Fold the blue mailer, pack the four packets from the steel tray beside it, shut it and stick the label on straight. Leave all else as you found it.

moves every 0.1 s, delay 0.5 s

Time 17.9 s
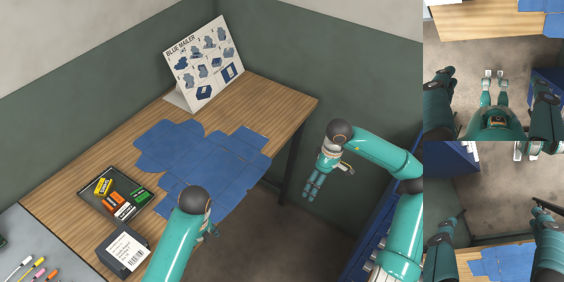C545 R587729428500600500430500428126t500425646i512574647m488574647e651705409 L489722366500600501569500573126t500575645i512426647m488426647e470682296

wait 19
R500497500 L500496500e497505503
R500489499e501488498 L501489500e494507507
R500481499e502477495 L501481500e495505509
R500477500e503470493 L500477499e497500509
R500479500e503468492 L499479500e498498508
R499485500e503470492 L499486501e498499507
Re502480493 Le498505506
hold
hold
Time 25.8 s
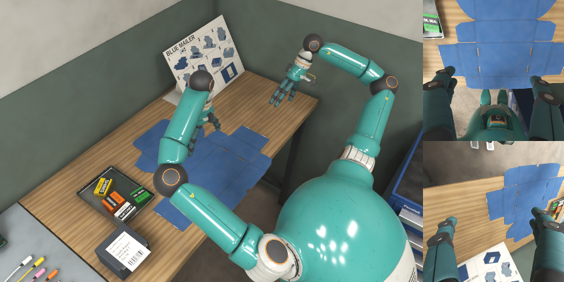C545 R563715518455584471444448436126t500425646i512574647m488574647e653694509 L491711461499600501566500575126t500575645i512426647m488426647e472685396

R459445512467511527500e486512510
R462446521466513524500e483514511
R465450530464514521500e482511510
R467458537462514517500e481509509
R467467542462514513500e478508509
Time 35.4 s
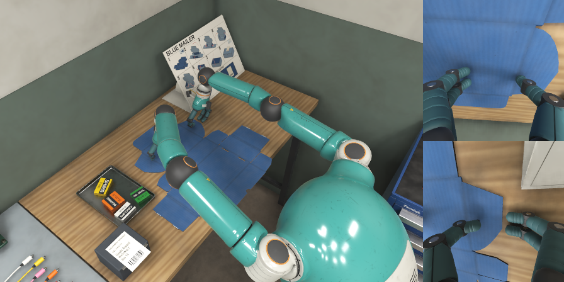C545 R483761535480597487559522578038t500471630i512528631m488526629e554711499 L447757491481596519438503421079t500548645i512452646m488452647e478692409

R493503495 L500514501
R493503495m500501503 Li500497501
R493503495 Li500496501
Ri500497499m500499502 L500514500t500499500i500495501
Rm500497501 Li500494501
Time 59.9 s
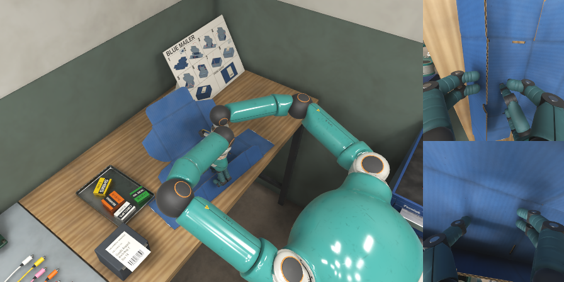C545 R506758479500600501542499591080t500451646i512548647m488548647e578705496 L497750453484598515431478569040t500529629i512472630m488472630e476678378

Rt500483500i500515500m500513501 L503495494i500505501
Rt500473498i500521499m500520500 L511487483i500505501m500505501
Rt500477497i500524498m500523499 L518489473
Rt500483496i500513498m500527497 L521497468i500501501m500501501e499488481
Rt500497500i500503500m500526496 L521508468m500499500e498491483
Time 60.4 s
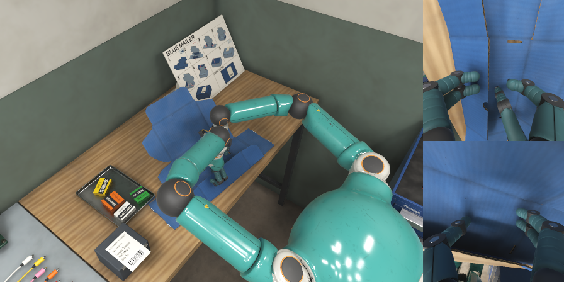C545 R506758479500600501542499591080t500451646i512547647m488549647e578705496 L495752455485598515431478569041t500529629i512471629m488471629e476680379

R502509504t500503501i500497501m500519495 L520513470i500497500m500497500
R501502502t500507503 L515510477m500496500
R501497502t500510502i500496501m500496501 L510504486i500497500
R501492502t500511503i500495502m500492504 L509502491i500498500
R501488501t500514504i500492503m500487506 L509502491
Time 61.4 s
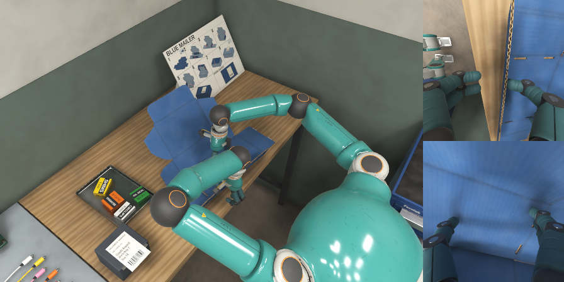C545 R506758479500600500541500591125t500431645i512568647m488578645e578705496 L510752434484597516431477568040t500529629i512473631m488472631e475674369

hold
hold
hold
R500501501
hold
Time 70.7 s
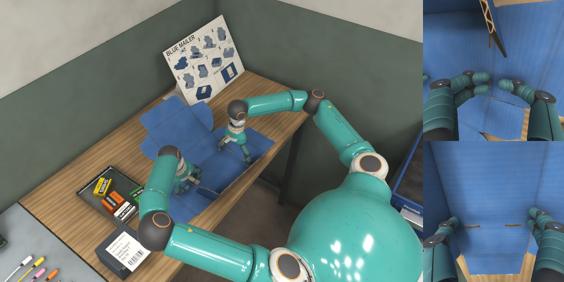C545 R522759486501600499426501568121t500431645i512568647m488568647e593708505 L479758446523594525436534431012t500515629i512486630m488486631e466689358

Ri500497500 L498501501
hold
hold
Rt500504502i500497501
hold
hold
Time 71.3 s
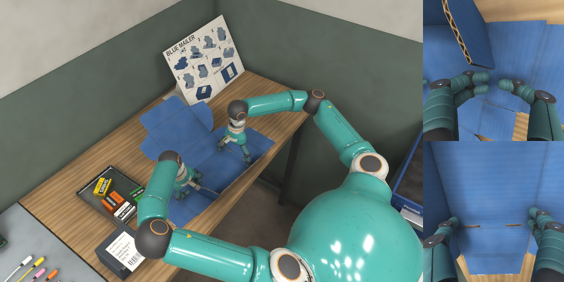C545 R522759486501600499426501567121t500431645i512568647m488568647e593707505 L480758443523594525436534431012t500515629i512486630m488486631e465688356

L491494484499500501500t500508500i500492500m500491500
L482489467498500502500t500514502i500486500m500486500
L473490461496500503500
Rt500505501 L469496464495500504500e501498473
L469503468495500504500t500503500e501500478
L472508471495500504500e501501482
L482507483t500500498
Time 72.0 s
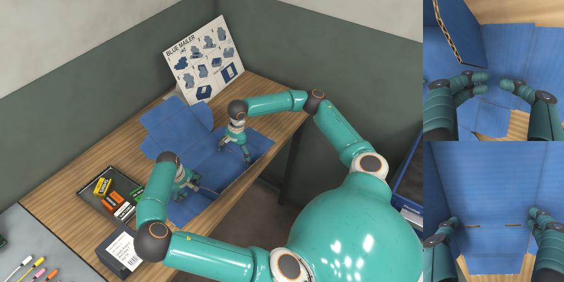C545 R522759486501600499426501567120t500430646i512568646m488568647e593707505 L477757439522594524436533430019t500519629i512483630m488482631e465688354

L493503495t500500499
Ri500497502m500498501
Rt500505502
L500501501
Ri500496501m500498500
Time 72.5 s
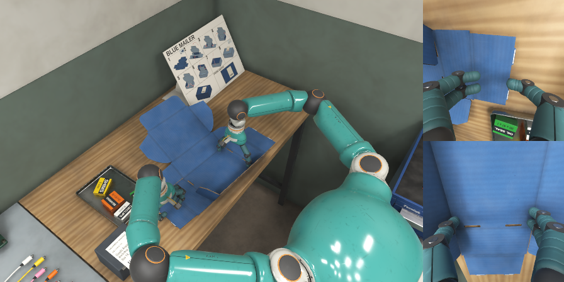C545 R522759486501600499426501567121t500431645i512568646m488568647e593708505 L462757420515597517434523428040t500529631i512472630m488472631e465688339

L500501501
hold
L500501501
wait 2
R501504499t500506501i500495500m500496500 L503488506497492501500t500495500i500504500m500504500
R501497499t500510503i500493502m500492502 L505478510495483502500t500487500i500512500m500512500
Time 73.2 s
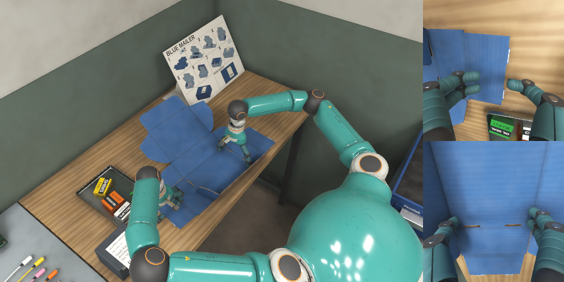C545 R522759486500600499426501567121t500430645i512568647m488568646e593708505 L462757420515597517434523428040t500529630i512472630m488472631e465688338

R501495499t500518503i500486503m500485503 L504483510494480503500m500512500
R501495499t500521502i500484503m500483503 L502496506493479503500t500491500i500510500m500507500
R501497498t500513501i500490502m500489502 L500503504493477503500t500495500m500505500
R501500498t500487497i500508498m500509498 L500505505492475503500t500505499i500502499m500502499e504491518
R501507499 L500506505492473503500t500498496i500506497m500508496e505490521
R500513500i500511497 L500505505492474504500t500501499i500501500m500501499
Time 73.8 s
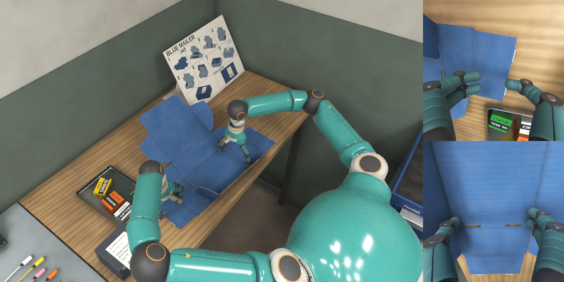C545 R522758486501600499426501567114t500434646i512565647m488565646e593707505 L463752422512598515443519420032t500525630i512476631m488476631e466686340

R500510500 L499503503495484503500t500494498i500504499m500504499
R500499500t500496499m500503499 L500500499502506499500t500490496i500507497m500507497
Lt500487493i500511495m500511495
Lt500489495
R501501500t500499500 Lt500493497i500505498m500504498
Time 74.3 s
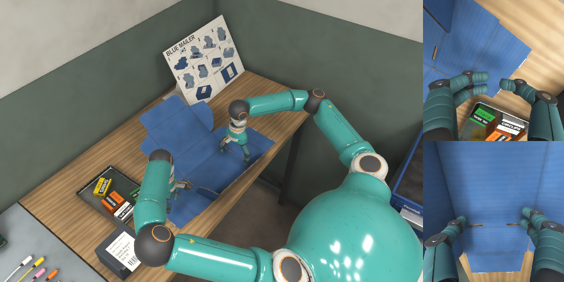C545 R523758485500600500426500567107t500438646i512562648m488561648e593708505 L463753425502600503488503401013t500517628i512487629m488487629e468681351

Rt500501500 Lt500496500i500502500m500501500
L500500500t500510506i500490505m500490505
Lt500511506
hold
R500501500 L500500500500498500500
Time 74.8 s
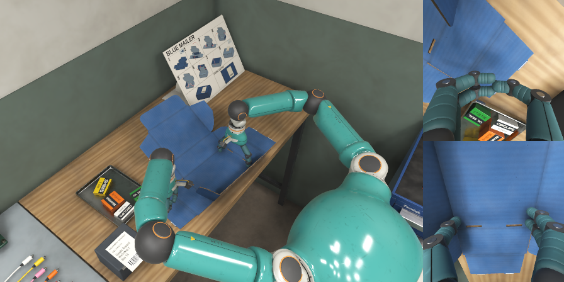C545 R522758485500600500426500567115t500433645i512565647m488565646e593708505 L463753425502600503487503401000t500506623i512496626m488496625e468681350

R500506499 L500501501498493501500
R500509498 L500501502496490501500
L500501502497493501500
R501508499500501501500t500500501
hold
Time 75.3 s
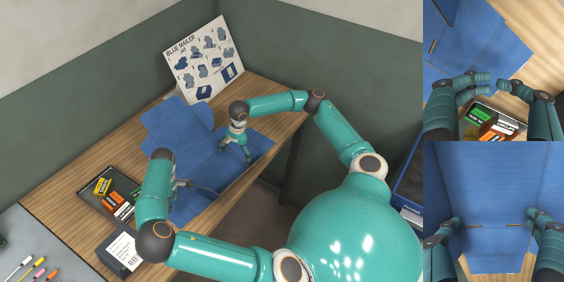C545 R523758485500600500426500567114t500434645i512565647m488565646e593708505 L463753425502600503487503401010t500514629i512487630m488487630e468681350

hold
Rm500499501
hold
L499500500
L499500499
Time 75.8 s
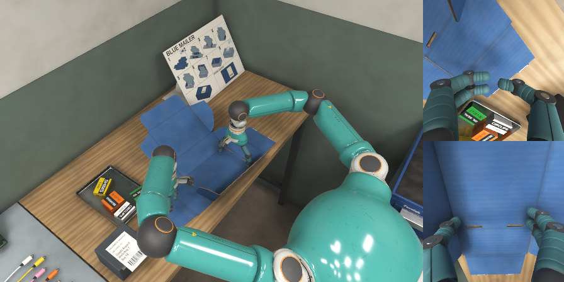C545 R523758485500600499426501567114t500434645i512565646m488565646e593708505 L463753425500600500498500400012t500515629i512486630m488486630e468681353

hold
L500500500
hold
Rt500499500 L500500501t500501500i500498500m500498500
Rm500498500 L499497508503509499500t500510500i500490500m500490500
L498493518506522497500t500514500i500486500m500486500e500501506
L498491524507530496500
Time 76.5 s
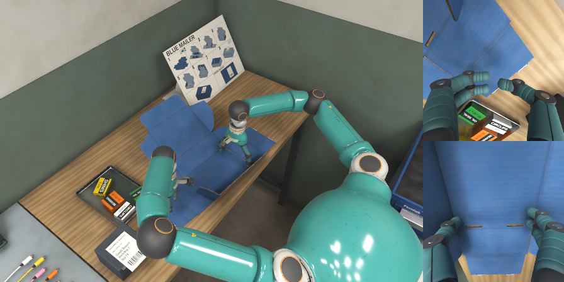C545 R523758485500600499426501567114t500434645i512565646m488566647e593708505 L463753425500600500498500400012t500515629i512486630m488486630e468681352

Rt500499501m500498501 L498490527508532496500
L497491526508532496500
L496491525508532496500
Rt500498500 L494494523507532495500e500510519
L493497521506532495500e501511524
L491499519505532494500e502515528
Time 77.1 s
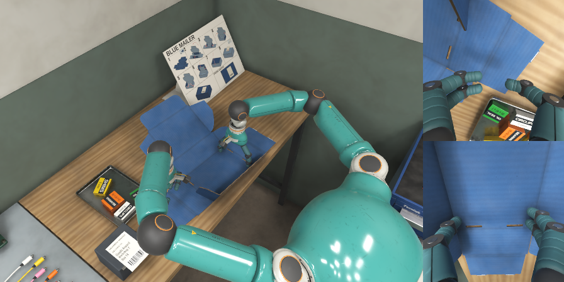C545 R523758485500600499426501567114t500434645i512565646m488565646e593708505 L463750433505600507465509407037t500528629i512474631m488474630e468682355

L489502517504531493500e504519533
L488504516504530493500e507521537
Rt500498499 L488504515504529494500e512520541
L489505513503526495500e517520544
L492508510502519496500e518519538
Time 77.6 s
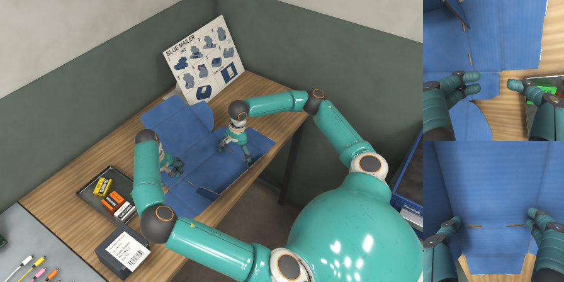C545 R523758485500600499426501567114t500434646i512565646m488565647e593708505 L460746446522597511418525448040t500529629i512472631m488472630e468689368

L494510508501514497500
L496513506501511498500
Rt500499500 L500520505501507499500
L504520504500503500500
L510512505
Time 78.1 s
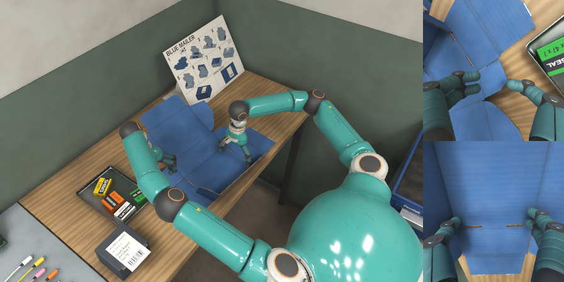C545 R523758485500600499426501567115t500434645i512565646m488565647e593708505 L455748453536593502407536491040t500529629i512472631m488472630e473698386

L515502506500500501500
L516496504500499502500
L515492500500498503500
Rm500498500e503504501 L514488495501497504500e488479476
L514485492501496505500
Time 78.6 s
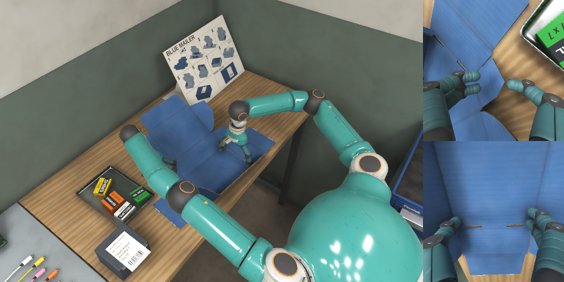C545 R523758485500600499426500568115t500433645i512565646m488565647e593708505 L457757456539592498408539504040t500529629i512472631m488472630e478707397

L516484491500495505500t500499500
L520486493499493505500
Rt500500501 L524489496499491504500
Rm500498501 L527493499500489503500
L529497504500489502500t500498499
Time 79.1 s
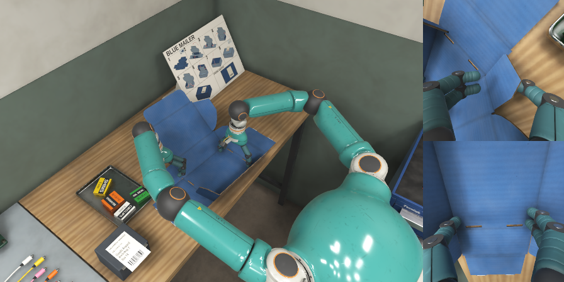C545 R523758485500600499426501567115t500433645i512565646m488565646e593708505 L464752455533595500405533501041t500530630i512472631m488472630e472698385

L528501509499490502500e505490503
L525504514499491502500e507493510
L522506518499492502500e509496515
L518509520499494502500t500498500
L509507512500494502500
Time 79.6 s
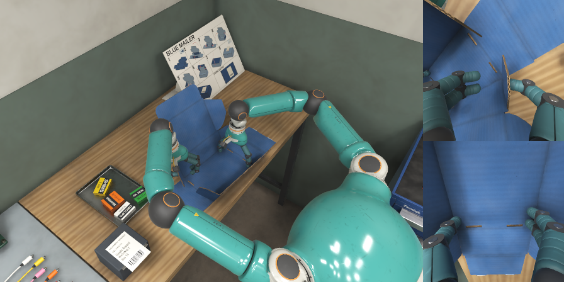C545 R523758485500600499426501567115t500434646i512565646m488565646e593708505 L477747454525597505405526484041t500530630i512472631m488472630e471690377

L494501491500493501500
Rm500497501 L481496476500492500500
L473497475500490500500e489494471
Rt500500499 L477490479500489500500t500501500
L488472481500488499500
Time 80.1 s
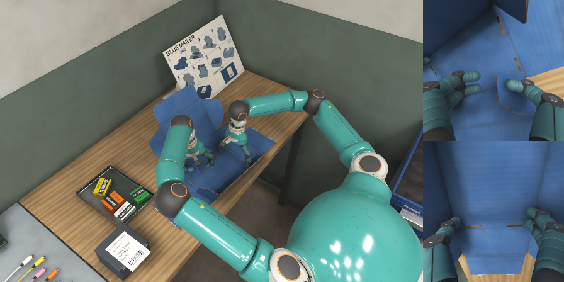C545 R523758485500600499426501567115t500434646i512565646m488565646e593708505 L488750462521598506407522472039t500529629i512472631m488472630e474688383

L493464477500487499500
Rt500501500 L487474469500488499500
Rt500501501 L478490462500488499500e494495458
R500508499 L473500458500488499500e494500455
L475510460500489500500e494506458
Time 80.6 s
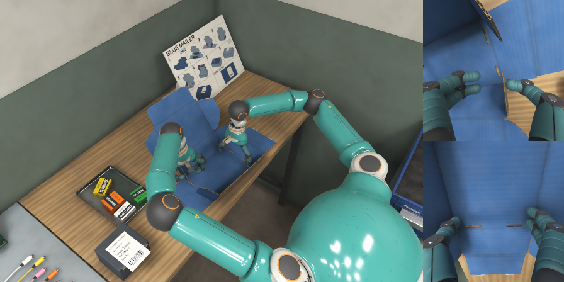C545 R523758485500600499426500567115t500433645i512565646m488565647e594708505 L478744450519598510414522454039t500528629i512472631m488472630e470684370

L479524465499490500500e495509464
Rt500501501 L484537471499492500500
L489544478500494500500
L492539485500496500500
L496520494
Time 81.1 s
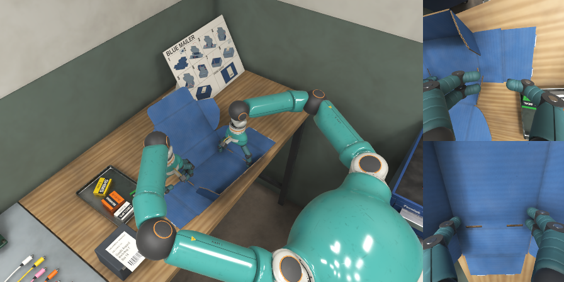C545 R523758485500600499426500567115t500434645i512565646m488565647e593708505 L468739430517597516427523436039t500529629i512472631m488472630e467682347

hold
hold
Rt500502501 L500500500
L499503500
L499510499
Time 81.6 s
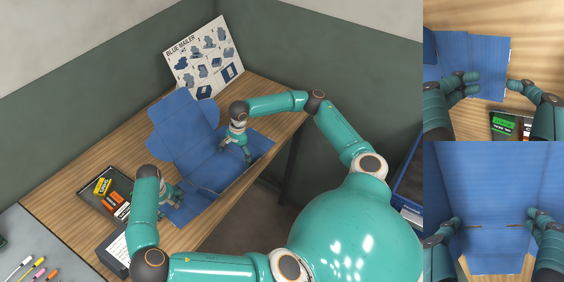C545 R523758485500600499426501567115t500433645i512565646m488565647e593708505 L462756420516597517434523429039t500529629i512472631m488472630e465689337

L498514499
L499513500
L499509500
R500509500m500496501
hold
Lt500501501
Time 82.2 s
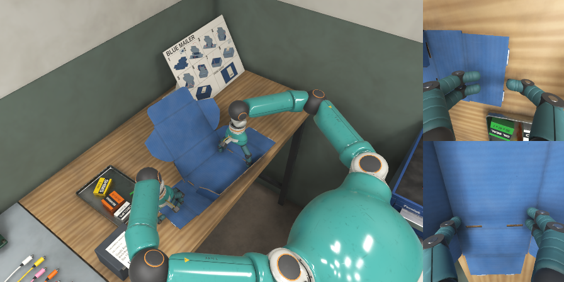C545 R523758485500600499426501567115t500434645i512565646m488565647e593708505 L462760419516597517434523429039t500529629i512472631m488472630e465690337

hold
R500509499 L501502502t500502501
R499510498 L503501504
R499511498t500503501 L505500506
R499512497m500497501 L507499508
R498512497 L505499507t500500501
hold
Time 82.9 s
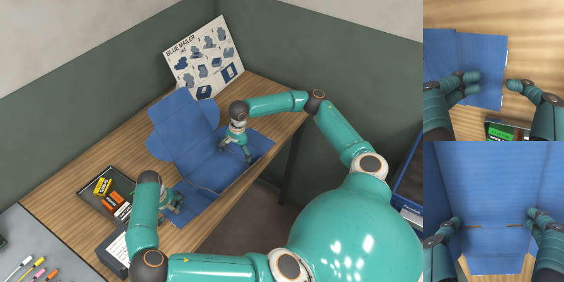C545 R523758485500600499426501567115t500433645i512565646m488565647e593708505 L462761419515597517433522429039t500528629i512472631m488472630e465691337

L502500503t500495500
R499512498 Lt500494499
Rt500504501 Lt500493499
L502499503t500492498e501497502
L502496503t500491498e502494502
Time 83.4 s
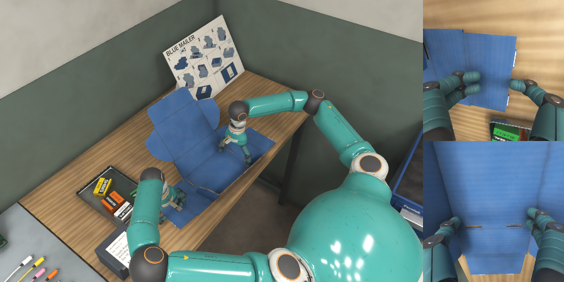C545 R522758485500600500426501567115t500433645i512565646m488565647e593708505 L464761421515598516434522429044t500534630i512472631m488472630e465690339

Rt500505502 L502493503t500490497e501497501
L503492504t500489497e501497501
L503492504t500489497
Rt500506502 L504491505t500488496
L505489506t500488496
L506488508t500488495
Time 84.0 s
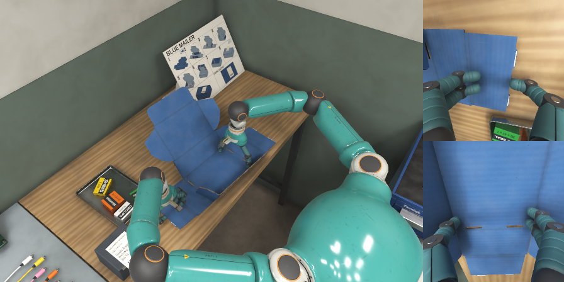C545 R522758484500600500426500567116t500433645i512565646m488565646e593708505 L464760421515597516434522429045t500534631i512472631m488472630e465689340

L508486509t500487496
L510484512
L513484514t500488497
Rt500506501m500496501 L515486516
L515490517t500494500
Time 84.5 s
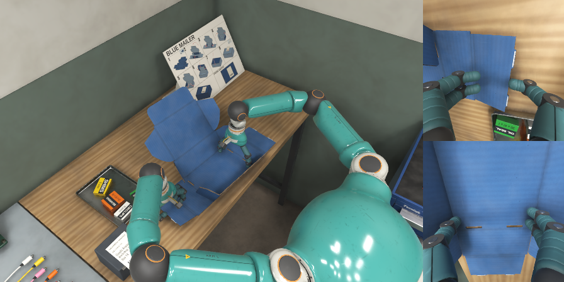C545 R522758484501600500426501567115t500433645i512565646m488565646e593708505 L464755422515598516434522428043t500532630i512472631m488472630e466687340

Rt500507502i500499501 L514492516t500499502
L507492509t500502503
Rt500507502 L492490493t500504503e502496493
Rm500495502 L478497479t500506503e500501480
L472514472t500507502e498508474
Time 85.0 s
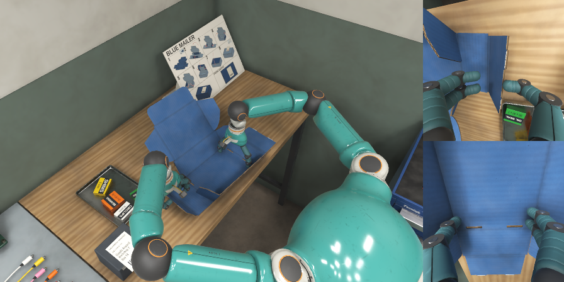C545 R522758484500600499426501567115t500433645i512565646m488566646e593708505 L469746426515597517434523429032t500521625i512472631m488472630e467685343

L475531475t500506501
Ri500498500 L484539484
L496536497
Rt500507502 L506525508
Rm500495501 L509514511
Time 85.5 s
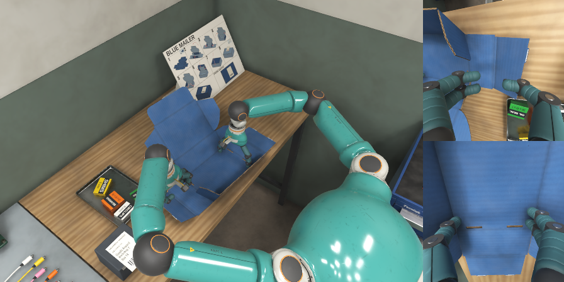C545 R522758484500600499426501567115t500433645i512566647m488566646e593708505 L468742426515597517434523429034t500523629i512472631m488472630e467683342

L506506507
L501502503
Rt500508502m500495501
hold
hold
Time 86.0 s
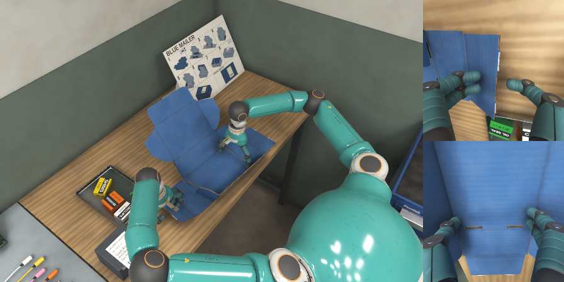C545 R522758484500600499426501567115t500433645i512565647m488565647e593708505 L463759420516597517434523429040t500529630i512472631m488472630e465690339

hold
Rm500494501 L498501501
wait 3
Rt500509502 L504495506505500494500t500493500i500505500m500505500
L508490512511500489500
Rm500495502 L509486513512499489500i500505500
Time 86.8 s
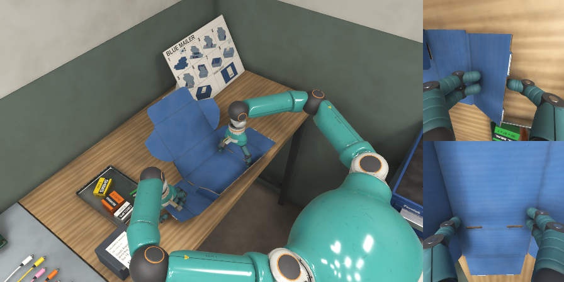C545 R522758484500600499426501567115t500433645i512565647m488565646e593708505 L464760422515597517434523429040t500529630i512472631m488472630e465690339

L509483512509500491500i500504500m500504500e501499494
Ri500499501 L509480511506500494500t500503500i500501500m500500501e502495499
Rm500494502 L510477512t500499498i500503499m500503499
L512474514499500501500t500493495i500506497m500506497
L515471518495500504500t500488493i500509495m500510495
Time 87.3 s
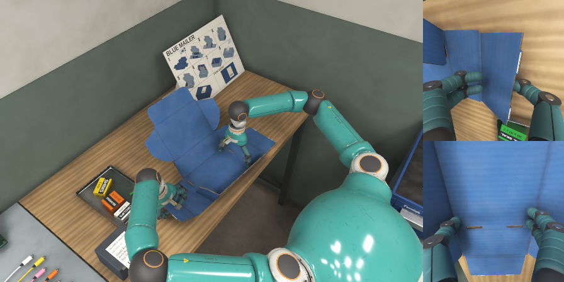C545 R522758484500600499426501567114t500433645i512565646m488565646e593708505 L466757425525593526437536432031t500524630i512476631m488476630e465691338

L519474522492500507500t500491496i500507497m500507497
L522478525491500508500t500503503i500497503m500497503e510476538
Rm500494501 L524485527491500508500t500507505i500494504
L526491529492500508500t500508505
L527497530493500507500t500504503
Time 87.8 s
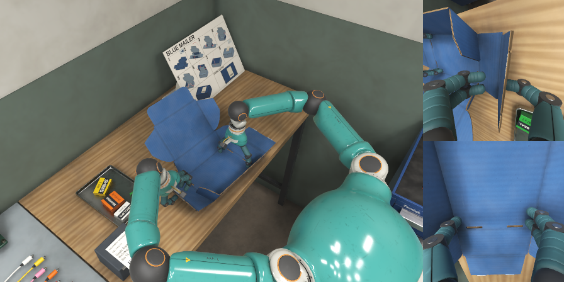C545 R522758484500600500426500567114t500434645i512565647m488565647e593708505 L474742433528591531438542433019t500519626i512483628m488483628e466687341

Ri500500499 L523499526494500506500t500502502
L500496502e506493508
L475493476t500499501e494498474
L461495461503500497500t500498500e486507453
R499510499 L461498459505501494500e486512449
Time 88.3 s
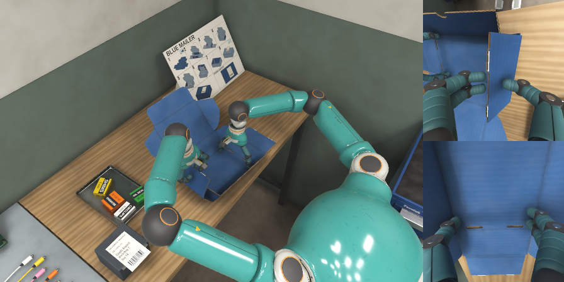C545 R522758484500600499426500567114t500434645i512565647m488565647e593708505 L487735447515598516434522428027t500524630i512480630m488480631e472677363

R499499500i500500501 L472487465505500494500t500498499
R499488500 L485475474504500496500t500498498
R500486500501501501500t500504502m500498501 L494480485
Rt500495499m500503499
Rt500493498m500505499
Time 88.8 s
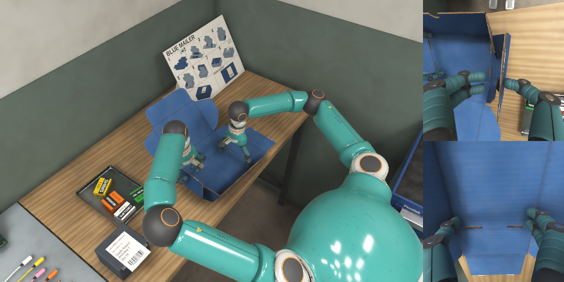C545 R522758484500600499426501567114t500434645i512565646m488565646e593708505 L478732438514598516434521428027t500524631i512480630m488480631e471676357

Rt500494498
hold
R500500500
hold
L501500499
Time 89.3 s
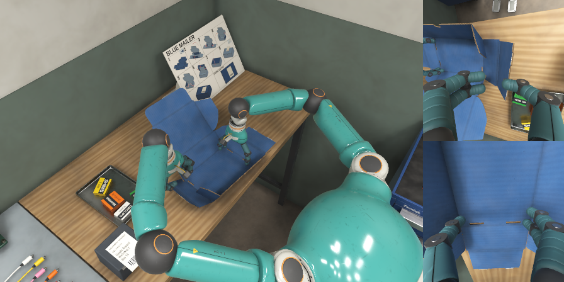C545 R522754484500600500426500568108t500439647i512565647m488562647e593706504 L473725428519596521435528430025t500522630i512480630m488480631e469678343

hold
hold
hold
R502485502 L506501508497487500500t500508500i500491500m500491500
R504469504 L513501515494474500500t500514504i500483507m500483507
R506463506 L517501518494469500500t500518512i500477516m500476516
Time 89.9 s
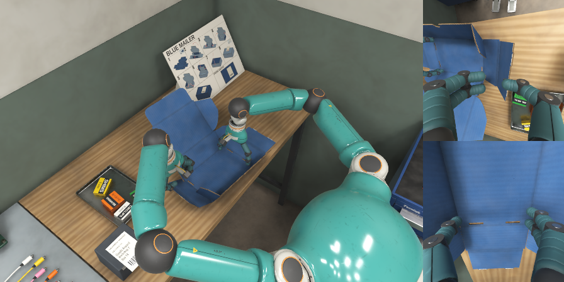C545 R522755484500600500427500568113t500434646i512565647m488565647e593706504 L473725428519596520435528430025t500522629i512480630m488480631e469678343

R507466507499500501500 L516500519494469500500t500527515i500474514m500474514
R510473509497501504500e517488503 L515500518494469500500t500529511i500477508m500477508e505495524
R513481511494502507500 L515501518493468500500t500525505i500482502m500482502e504498526
R518489513491503510500 L515501518493468500500t500515501i500485501m500485500e508494527
R521495515489503512500 L515500519494469500500
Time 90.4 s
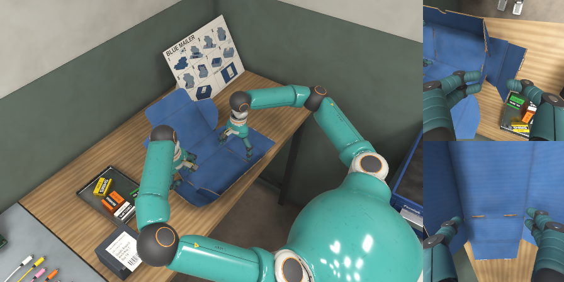C545 R524744486500600500427500568113t500434646i512565647m488565647e594702504 L477725433513597519459523412052t500534634i512465638m488465638e471675348

R523499516488504513500 L516501519494469500500i500495500m500495500e510496529
R523500516487504514500 L516501519494468500500e511497530
R523503516487504515500 L514502518494469500500
R522504516487503515500 L514503517494472500500
R520506516487503514500 L515509517495475500500
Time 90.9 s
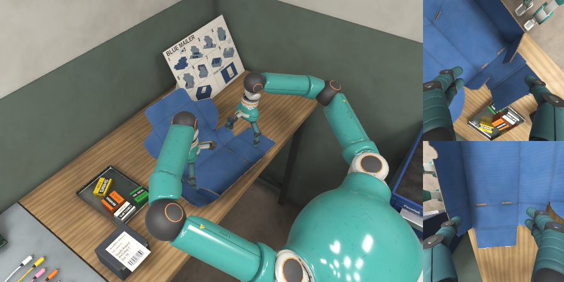C545 R531735491485598488429498571113t500434646i512565647m488565647e610700508 L485725443504599512515512402114t500566646i512435647m488436647e475672362

R518509515487504514500 L516517518496478500500
R516513514487504514500 L515532518497486500500e510506525
R515515514487503514500 L515544517499494500500
R514516514487503515500 L516550516
R513515513488504514500 L514549514500500500500
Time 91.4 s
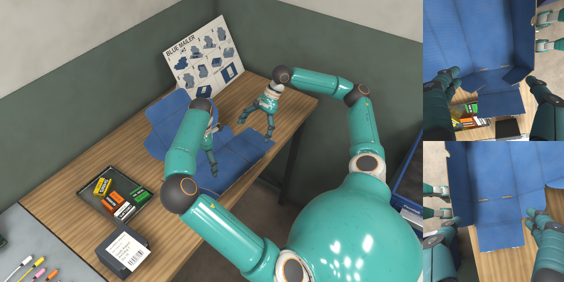C545 R541735499460587469435497576113t500434646i512565647m488565647e633705509 L492727452501600503560502420116t500567645i512434647m488434647e480670374

R508510508492503508500 L509530509
L503510503
L500500500
R500500499
hold
